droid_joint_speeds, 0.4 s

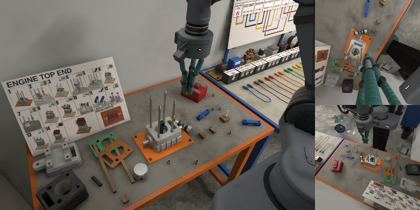R joints 52 -73 16 98 -22 77 22, 476 -3 274, 1 0 -100, -38 -92 0, 10. Torso joints 790. Base. Camera 35 383 684, 65 -39 -65, -50 -86 2

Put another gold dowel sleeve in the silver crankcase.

[-0.17, -0.02, 0.08, -0.09, 0.01, 0.00, -0.26, 1.00, 0.000, 0.000, 0.000, 0.000]
